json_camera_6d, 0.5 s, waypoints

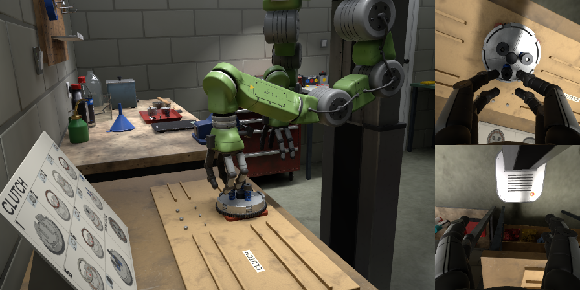R 211 20 1336, 4 96 26, 38 23 -90, 126, tips 18 -74 147, 18 74 147, -18 74 147, -18 -74 147. L 22 99 934, 4 96 26, 58 19 -79, 28, tips 18 22 146, 18 -22 146, -18 -22 146, -18 22 147. Base. Camera 430, -4 -96 -26
{"right": {"position": [0.211, 0.020, 1.336], "rotation": [0.924, -0.134, 0.357, 0.379, 0.226, -0.897], "gripper": 0.126, "thumb": [0.018, -0.074, 0.147], "index": [0.018, 0.074, 0.147], "middle": [-0.018, 0.074, 0.147], "ring": [-0.018, -0.074, 0.147]}, "left": {"position": [0.022, 0.099, 0.934], "rotation": [0.810, -0.181, 0.557, 0.585, 0.190, -0.789], "gripper": 0.028, "thumb": [0.018, 0.022, 0.146], "index": [0.018, -0.022, 0.146], "middle": [-0.018, -0.022, 0.146], "ring": [-0.018, 0.022, 0.147]}, "base": [0.000, 0.000, 0.000]}

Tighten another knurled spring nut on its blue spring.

{"right": {"position": [0.211, 0.020, 1.336], "rotation": [0.924, -0.134, 0.357, 0.379, 0.226, -0.897], "gripper": 0.126, "thumb": [0.018, -0.074, 0.147], "index": [0.018, 0.074, 0.147], "middle": [-0.018, 0.074, 0.147], "ring": [-0.018, -0.074, 0.147]}, "left": {"position": [0.021, 0.101, 0.934], "rotation": [0.816, -0.180, 0.549, 0.577, 0.192, -0.794], "gripper": 0.011, "thumb": [0.018, 0.012, 0.146], "index": [0.018, -0.015, 0.146], "middle": [-0.018, -0.015, 0.146], "ring": [-0.018, 0.012, 0.147]}, "base": [0.000, 0.000, 0.000]}
